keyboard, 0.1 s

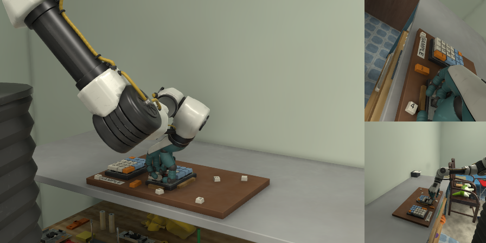R -59 438 1189, 0 100 0, -67 0 74, 14, tips 17 26 106, 17 68 108, 7 43 74, -10 40 66, -22 39 60. Base. Camera 485, 0 22 97, 100 1 0

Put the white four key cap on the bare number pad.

> f4 x1
